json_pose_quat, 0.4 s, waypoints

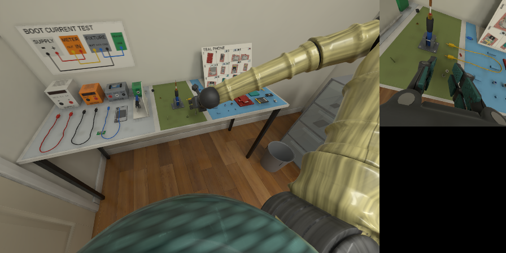R 689 -240 913, 74 -2 -67, -2 -100 0, 39. Base. Camera 125 -26 1372, 65 -21 -73, -31 -95 0
{"arm": {"position": [0.689, -0.240, 0.913], "rotation": [0.003, 0.914, -0.012, 0.406], "gripper": 0.039}, "base": [0.000, 0.000, 0.000]}

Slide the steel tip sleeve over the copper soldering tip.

{"arm": {"position": [0.683, -0.259, 0.867], "rotation": [0.011, 0.911, -0.028, 0.411]}}
